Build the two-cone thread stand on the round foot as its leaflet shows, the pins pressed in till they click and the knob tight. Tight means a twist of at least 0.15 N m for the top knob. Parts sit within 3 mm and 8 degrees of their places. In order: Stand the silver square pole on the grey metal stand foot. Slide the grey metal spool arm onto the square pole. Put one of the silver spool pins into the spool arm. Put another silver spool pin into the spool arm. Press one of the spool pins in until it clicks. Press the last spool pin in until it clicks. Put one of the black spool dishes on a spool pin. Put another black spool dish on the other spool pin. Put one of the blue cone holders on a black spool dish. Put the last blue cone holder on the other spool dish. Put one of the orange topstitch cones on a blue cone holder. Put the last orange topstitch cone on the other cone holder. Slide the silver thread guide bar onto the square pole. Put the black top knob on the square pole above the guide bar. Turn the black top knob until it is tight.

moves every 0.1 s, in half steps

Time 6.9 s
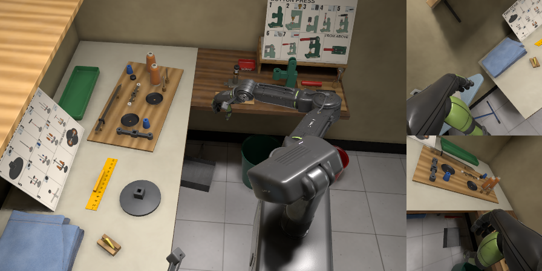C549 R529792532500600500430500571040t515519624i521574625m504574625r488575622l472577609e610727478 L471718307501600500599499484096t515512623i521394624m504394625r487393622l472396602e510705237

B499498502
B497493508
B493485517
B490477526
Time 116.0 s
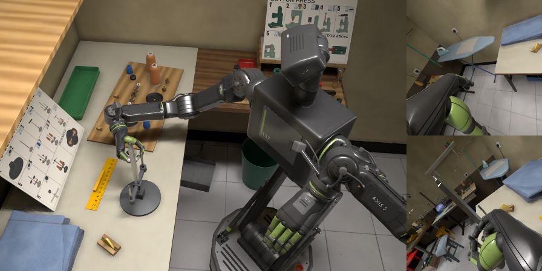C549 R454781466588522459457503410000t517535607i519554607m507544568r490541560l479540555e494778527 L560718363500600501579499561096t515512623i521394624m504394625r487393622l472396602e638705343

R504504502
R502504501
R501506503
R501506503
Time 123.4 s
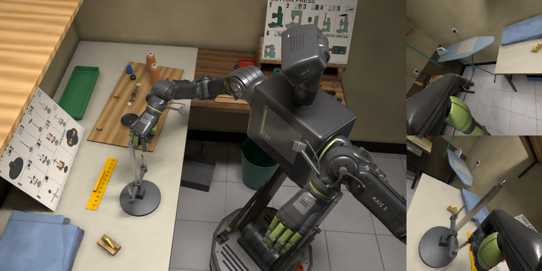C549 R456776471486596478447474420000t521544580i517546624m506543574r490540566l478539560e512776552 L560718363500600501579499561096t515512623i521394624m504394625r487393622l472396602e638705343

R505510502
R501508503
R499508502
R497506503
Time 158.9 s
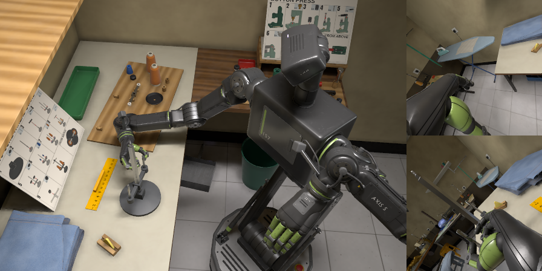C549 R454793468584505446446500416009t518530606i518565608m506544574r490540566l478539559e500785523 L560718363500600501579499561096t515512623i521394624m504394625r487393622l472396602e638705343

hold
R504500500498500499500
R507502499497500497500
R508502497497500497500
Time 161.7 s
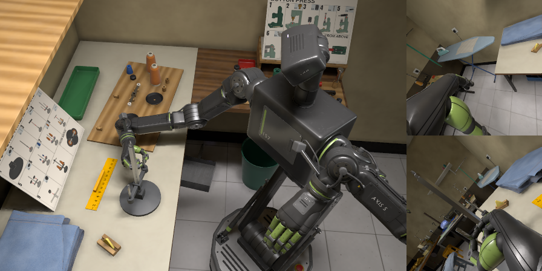C549 R455794467584502446446500416000t518536606i519554608m506544564r490540558l478540552e501786522 L560718363500600501579499561096t515512623i521394624m504394625r487393622l472396602e638705343

R502480501
R502476501
R502476501t501504498r499501499l500501499
R502474501
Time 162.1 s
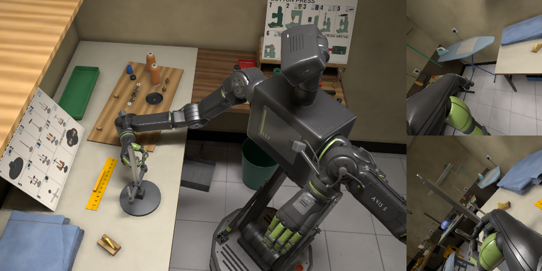C549 R455790467584502446446500416000t518536606i519554608m506545563r490541557l478541552e502786523 L560718363500600501579499561096t515512623i521394624m504394625r487393622l472396602e638705343

R502470501
R500466500499500506500r500501499
R500466500497500512500
R499476502495500522500
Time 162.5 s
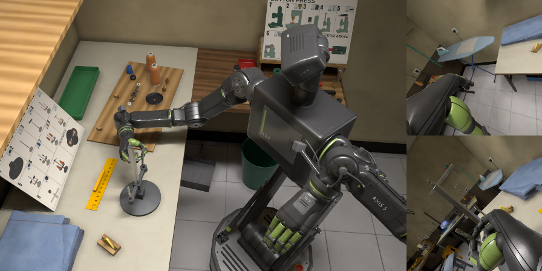C549 R455783467584505446446497416000t518536606i519554608m506545563r490542556l478542551e502785524 L560718363500600501579499561096t515512623i521394624m504394625r487393622l472396602e638705343

R499488502493500530500
R500492500491500535500
R500494500490500537500
R502494501490498537500
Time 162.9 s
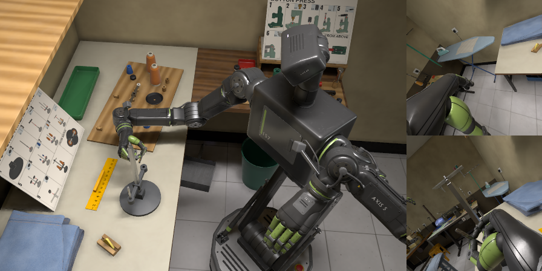C549 R454782467581520445448480417000t518536606i519554608m506545563r490543556l478542551e501785524 L560718363500600501579499561096t515512623i521394624m504394625r487393622l472396602e638705343

R502492501492498538500
R502492501492500536500
R502494501491500535500
R502496501490500537500
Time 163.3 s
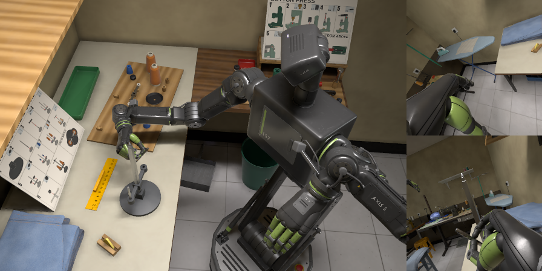C549 R454782467573538443457461419000t518536606i519553608m506545563r490543556l478542551e501785523 L560718363500600501579499561096t515512623i521394624m504394625r487393622l472396602e638705343

R502494501492500538500
R502494501492498536500
R502494501491498535500
R502494501490500537500
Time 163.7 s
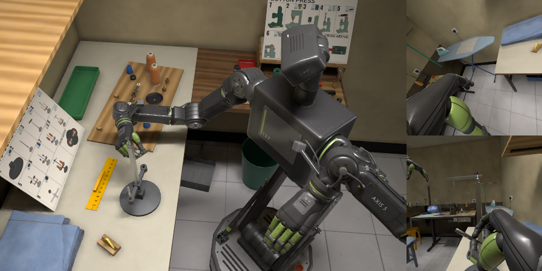C549 R454782467559554440473443422000t518536606i519553608m506545563r490543556l478542551e502786523 L560718363500600501579499561096t515512623i521394624m504394625r487393622l472396602e638705343

R502494501492500536500
R504494502492500536500
R504496502490500537500
R504498502491498535500
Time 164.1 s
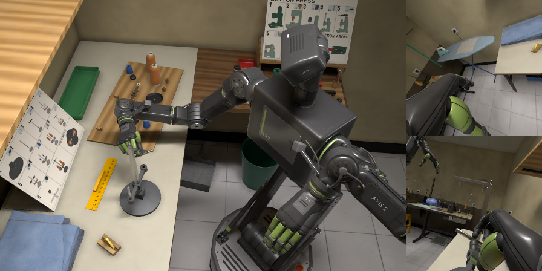C549 R453782467542564435490432427000t518536606i519553608m506545563r490543556l478542551e503787523 L560718363500600501579499561096t515512623i521394624m504394625r487393622l472396602e638705343

R502496501492498536500
R502496501492500538500
R504496502490500537500
R505496502491498535500
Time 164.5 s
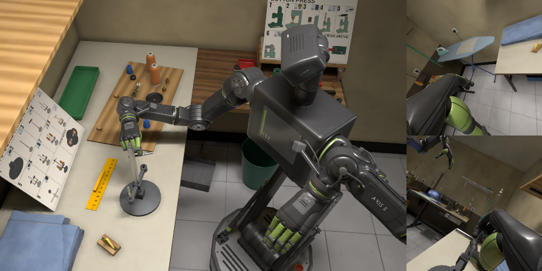C549 R453781467524568431511427432000t518536606i519553608m506545563r490543556l478542551e505788523 L560718363500600501579499561096t515512623i521394624m504394625r487393622l472396602e638705343

R505498502492498536500
R505498502492500538500e514504517
R505498502492500538500
R505500502491498535500e515504511
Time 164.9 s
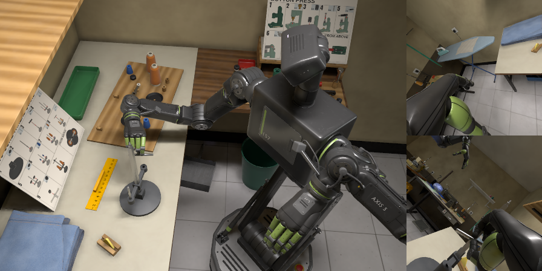C549 R453781467505568426531429437000t518536606i519553608m506545563r490543556l478542551e508790525 L560718363500600501579499561096t515512623i521394624m504394625r487393622l472396602e638705343

R505500502491498535500
R504500502492500538500
R504500502492500538500
R505502502491500535500
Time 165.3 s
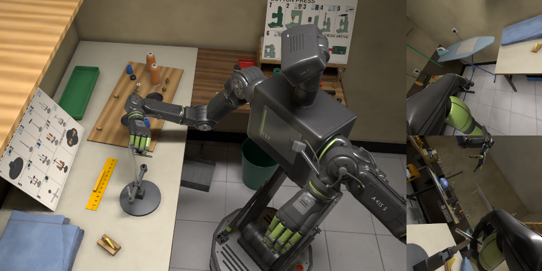C549 R453782467489562422549435442000t518536606i519553608m506545563r490543556l478542551e512791525 L560718363500600501579499561096t515512623i521394624m504394625r487393622l472396602e638705343

R505500502491498535500
R505500502492498536500
R505502502492500536500
R505502502490500537500
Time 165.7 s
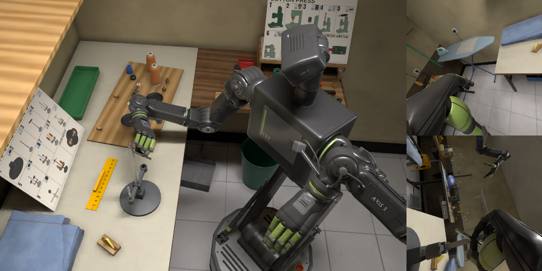C549 R453782467474551418565447446000t518536606i519553608m506545563r490543556l478542551e516794524 L560718363500600501579499561096t515512623i521394624m504394625r487393622l472396602e638705343

R504500502490498537500
R504502502492498536500
R504504502492500536500
R504502502492500536500
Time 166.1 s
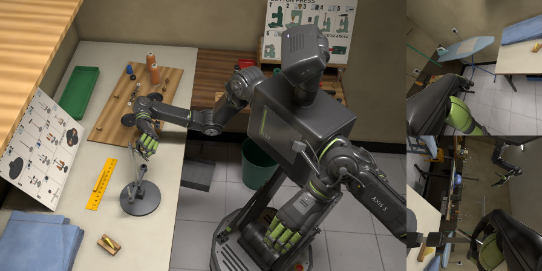C549 R453782467461534414579465450000t518536606i519553608m506545563r490543556l478542551e519795523 L560718363500600501579499561096t515512623i521394624m504394625r487393622l472396602e638705343

R504502502492498538500
R503502503492498538500
R502504501491500535500
R502502501491500533500
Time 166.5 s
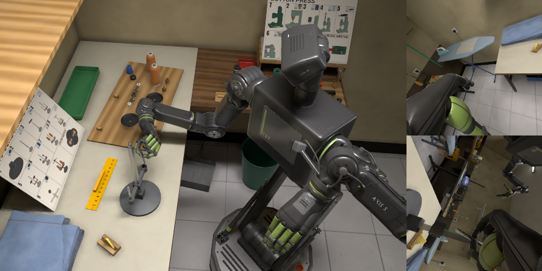C549 R453782467455516412587485452000t518536606i519553608m506545563r490543556l478542551e522797521 L560718363500600501579499561096t515512623i521394624m504394625r487393622l472396602e638705343

R502502501492500532500
R502502501495500526500
R502500501496500518500
R501498503
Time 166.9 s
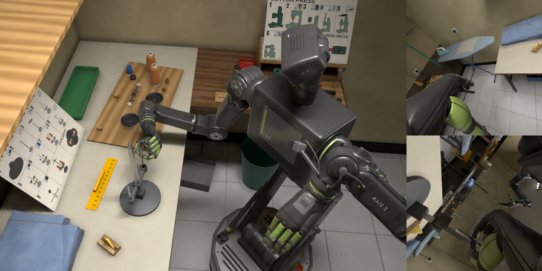C549 R453782467453502412588500453000t518536606i519553608m506545563r490543556l478542551e524798519 L560718363500600501579499561096t515512623i521394624m504394625r487393622l472396602e638705343

hold
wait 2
R502500501
R503502499503500499500
R503504499
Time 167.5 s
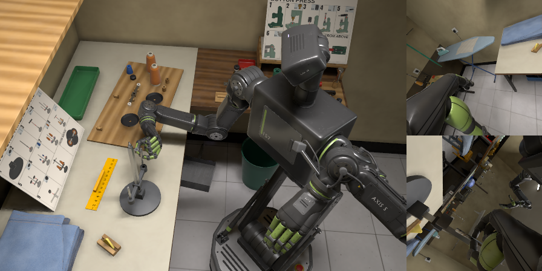C549 R453783467453503412588500453000t518536606i519553608m506545563r490543556l478542551e524798519 L560718363500600501579499561096t515512623i521394624m504394625r487393622l472396602e638705343

R500502500504500500500
R500504500505500498500
R500502500503500497500
R503504499503500497500i501495496
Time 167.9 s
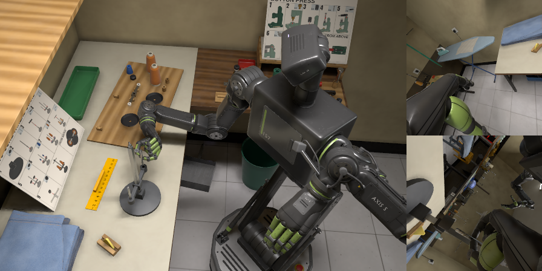C549 R453784467453506412588501453000t518536606i519553608m506545563r490543556l478542551e524798520 L560718363500600501579499561096t515512623i521394624m504394625r487393622l472396602e638705343

R503504499505500498500
R500502500
R500502500503500497500
R501504498503500497500
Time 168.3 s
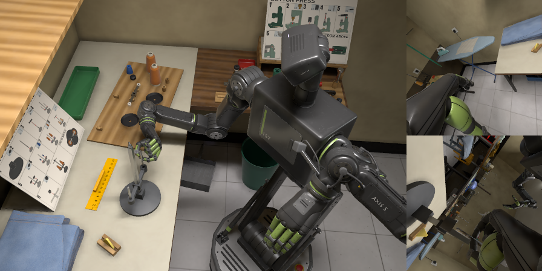C549 R453785466453510412588501453000t518536606i519553608m506545563r490543556l478542551e524798520 L560718363500600501579499561096t515512623i521394624m504394625r487393622l472396602e638705343

R503504499505500498500
R502504501
R502506501
R502510501
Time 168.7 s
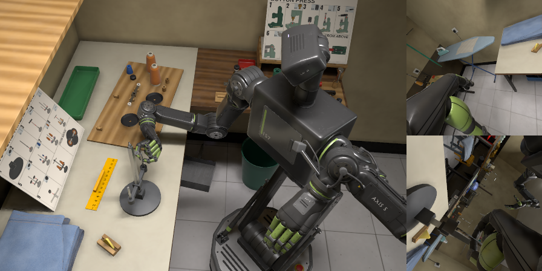C549 R453787466453512413588501453000t518536606i519553608m506545563r490543556l478542551e524797521 L560718363500600501579499561096t515512623i521394624m504394625r487393622l472396602e638705343

R502510501
R501508503
R501504503498500499500
R503502503497500501500
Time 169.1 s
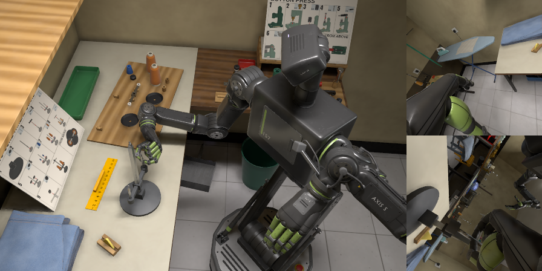C549 R453789466453512413588501453000t518536606i519553608m506545563r490543556l478542551e524798521 L560718363500600501579499561096t515512623i521394624m504394625r487393622l472396602e638705343

R503502503497500501500
R501502503497500501500
R501502503497500501500
R501502503497500501500
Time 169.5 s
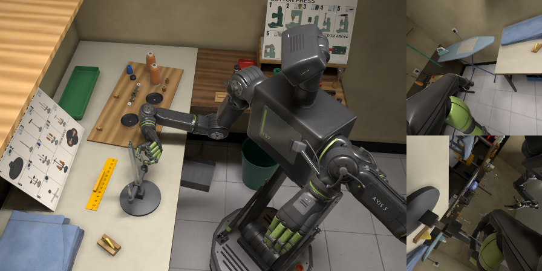C549 R453790467453510412588501453000t518536606i519553608m506545563r490543556l478542551e525798520 L560718363500600501579499561096t515512623i521394624m504394625r487393622l472396602e638705343

R503502503496500500500
hold
R501502503497500501500
R501502503
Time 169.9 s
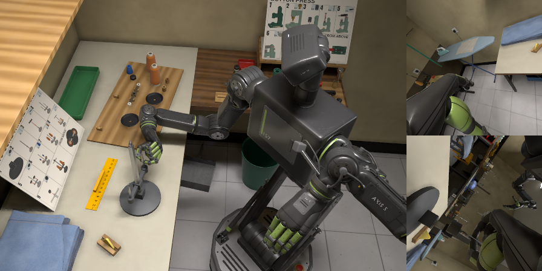C549 R453790467453507412588500453000t518536606i519553608m506545563r490543556l478542551e525798520 L560718363500600501579499561096t515512623i521394624m504394625r487393622l472396602e638705343

hold
hold
Rt500503499i501497498
Rt500501500i500499500
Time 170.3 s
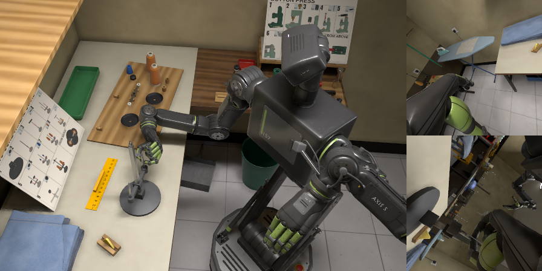C549 R453791467453507412588500453000t518536606i519554608m506545563r490543556l478542551e525798520 L560718363500600501579499561096t515512623i521394624m504394625r487393622l472396602e638705343

Rt500499500i500501500
Rt500496501i499503500
Rt500494501i499507499m500500501r500500501
Rt499492500i498512500m500499505r500497503l500500503
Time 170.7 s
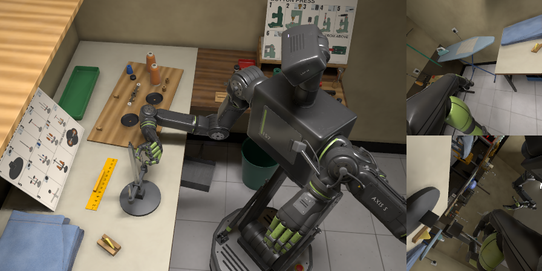C549 R453791467453507412588500453006t518531607i518559608m506545564r490542556l478542551e525798520 L560718363500600501579499561096t515512623i521394624m504394625r487393622l472396602e638705343

Rt500495501m500498507r500498506l500499504
Rt499498499m500499507r500499504l501497506
Rm500500506r500500506l501498503
Rr500501504l500500502
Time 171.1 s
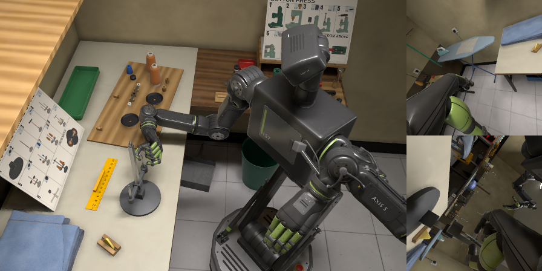C549 R453791467453507412588500453012t517528606i517567608m506543572r490540562l478540557e525798520 L560718363500600501579499561096t515512623i521394624m504394625r487393622l472396602e638705343

Rl500500502
Rm500500501r500500502
hold
R504498506t500500501l501500501
R515498524
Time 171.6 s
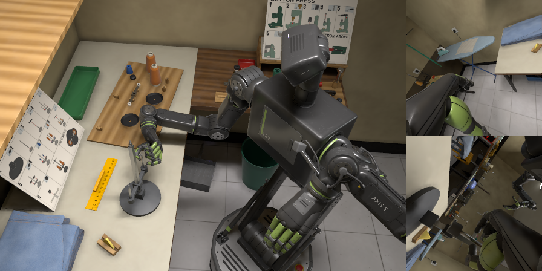C549 R453791467453507412588500453012t517528606i517567608m506543574r490540566l478540559e526798520 L560718363500600501579499561096t515512623i521394624m504394625r487393622l472396602e638705343

R526496545l501499501e524498535
R531488558503502493500e530492555
R528478554509506484500e524488553
R514468533515508476500
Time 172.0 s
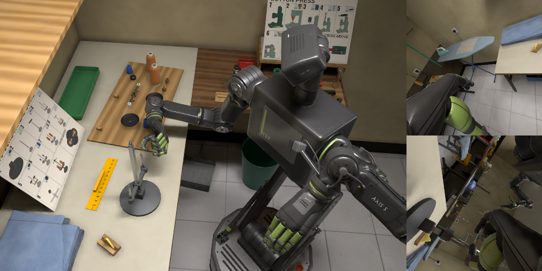C549 R459789478452513413587496451012t517528607i517567608m506543574r490540566l479539560e531797530 L560718363500600501579499561096t515512623i521394624m504394625r487393622l472396602e638705343

R500464509518508471500
R495462498519510469500
R493462497519510469500
R493460497519510469500
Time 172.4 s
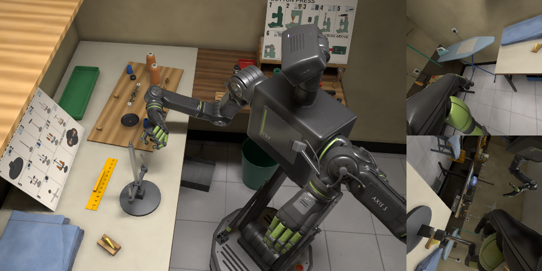C549 R458782479452537420581485444012t517528607i517567608m506543574r490540566l479539560e527794536 L560718363500600501579499561096t515512623i521394624m504394625r487393622l472396602e638705343

R495462498519510469500
R495466498516510470500
R493468497516510470500
R493472492519510469500
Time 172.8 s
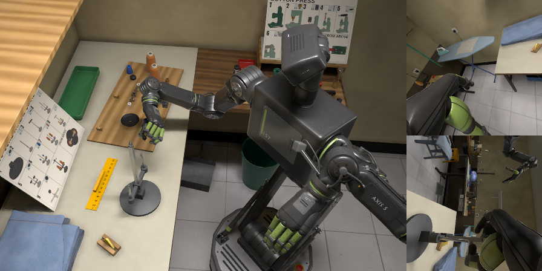C549 R457775479457558431572476435012t517528607i517567608m506543574r490540566l479539560e519788540 L560718363500600501579499561096t515512623i521394624m504394625r487393622l472396602e638705343

R493474490519510469500
R493478490519510469500
R492482488519510469500
R491486487518510471500
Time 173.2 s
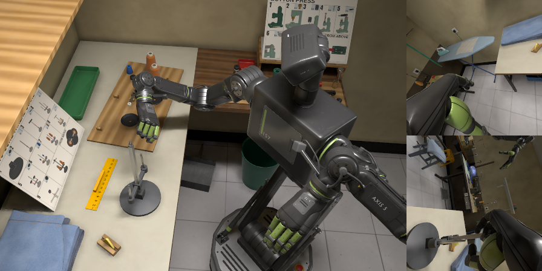C549 R456772477469577444560470426012t517528607i517567608m506543574r490540566l479539560e510781544 L560718363500600501579499561096t515512623i521394624m504394625r487393622l472396602e638705343

R491490485518510471500
R492492483519510469500
R490494482519510469500
R490496482518508471500
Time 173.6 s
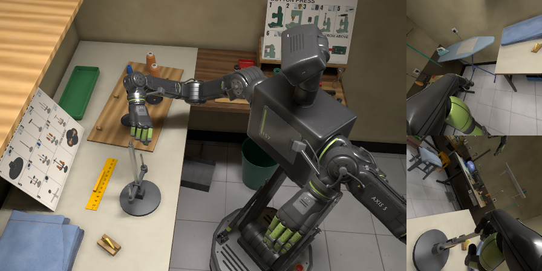C549 R454771474482588457549470418012t517528607i517567608m506543574r490540566l479539560e500774544 L560718363500600501579499561096t515512623i521394624m504394625r487393622l472396602e638705343

R491496481518508471500
R492496483518510471500
R491498485516510474500
R494498489511506481500
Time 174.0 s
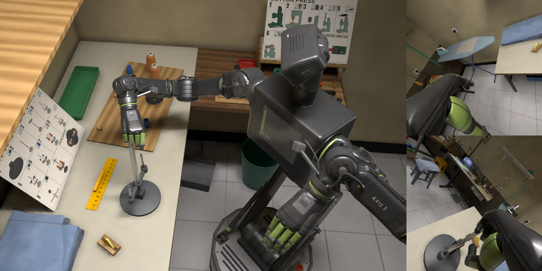C549 R452771470503596472535473410012t517528607i517567608m506543574r490540566l479539560e492767541 L560718363500600501579499561096t515512623i521394624m504394625r487393622l472396602e638705343

R499498493508504488500
R502498496502502495500
hold
R503498499500500500500
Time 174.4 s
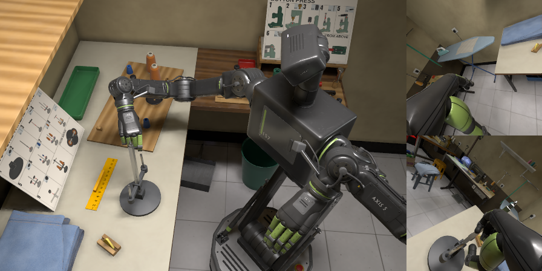C549 R452771469508597475532474409012t517528607i517567608m506543574r490540566l479539560e490766539 L560718363500600501579499561096t515512623i521394624m504394625r487393622l472396602e638705343

hold
hold
Rt501500500
Rt515507502i499510505m499500508r500500502
Rt537524499i500539509m498513534r499501520l500499506
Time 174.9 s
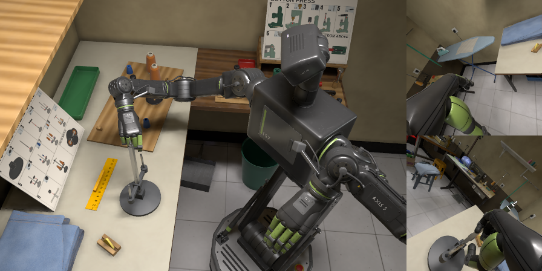C549 R452771469508597475532474409012t521529608i517569610m506543576r490540567l479539560e490766539 L560718363500600501579499561096t515512623i521394624m504394625r487393622l472396602e638705343

Rt545543488i504560499m497558550r496531550l496509531
Rt532554474i506556486m499601522r491584542l487545543
Rt501554468i508532484m500593489r493599506l480580518
Rt491535476i507513490r497564484l484570493
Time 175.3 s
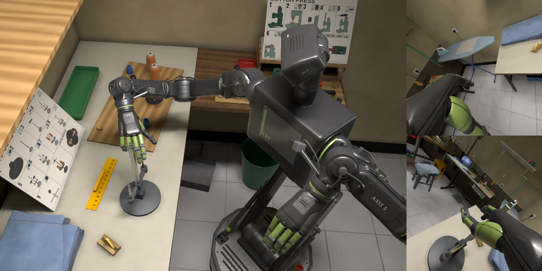C549 R452771469508597475532474409035t570578591i521633606m504624623r484598622l469565603e490766539 L560718363500600501579499561096t515512623i521394624m504394625r487393622l472396602e638705343

Rt493515487i504504496m500508494r499529484l492534485
Rt496500501i498490509m499494505r499508496l497507494
Rt496485511i491459525m499452521r499487504l500490507
Rt487470514i492428525m500410501r503437499l508458515
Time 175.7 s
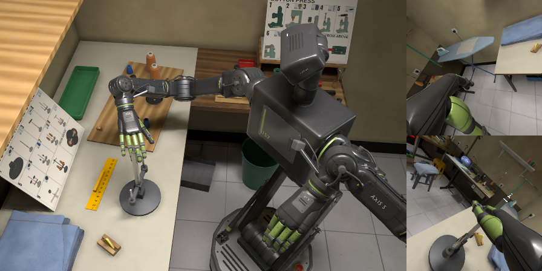C549 R451771470508596475531474409017t557598580i521624614m505634617r484620616l458615592e490766540 L560718363500600500579499561096t515512623i521394624m504394625r487393622l472396602e638705343

Rt477459507i496424511m501410463r505420464l517428493
Rt468457496i499454500m502448453r505444450l516437465
Rt478473493i501477496r503480462l519472458
Rt487485497i500493498m501498493l506495478
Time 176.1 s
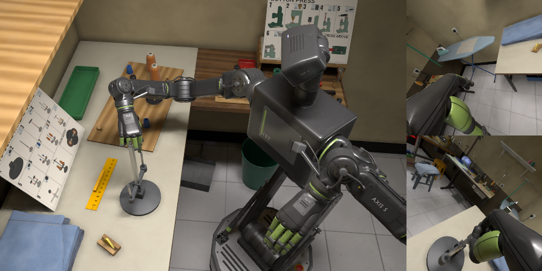C549 R452771469508597475532474409000t526549583i517552626m506544580r490541573l477539568e490766539 L560718362500600501579499561096t515512623i521394624m504394625r487393622l472396602e638705343

Rt495496499m500500495r501499494l501499494
R503500503t498498499m500500496r500500495l500500497
R504506506
R504512511
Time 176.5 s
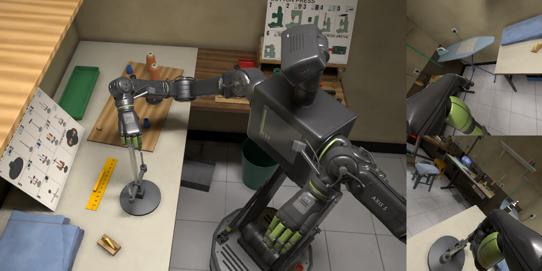C549 R452772470508597475532474409000t522545581i517548625m506544575r490540567l478539560e491767540 L560718363500600501579499561096t515512623i521394624m504394625r487393622l472396602e638705343

R505516513
R506516511
R506514507
R503510503
